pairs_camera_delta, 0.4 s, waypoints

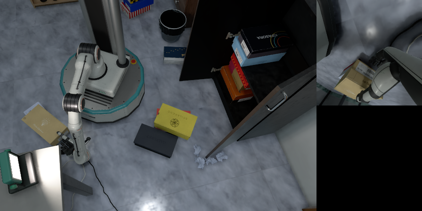R -687 226 1654, -81 -55 22, -4 43 90, 125, tips 22 -7 177, 30 140 178, 6 140 178, -18 141 172, -39 139 150. Base. Camera 1747, 5 -43 -90

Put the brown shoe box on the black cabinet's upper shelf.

position x=-48 y=-33 z=+13 thumb thumb_x=+0 thumb_y=+1 thumb_z=+0 index index_x=+0 index_y=-1 index_z=+0 middle middle_x=+0 middle_y=+0 middle_z=+0 ring ring_x=+0 ring_y=+0 ring_z=+0 little little_x=-1 little_y=+2 little_z=-1 | base forward=+0 left=+0 turn_left=+0.0
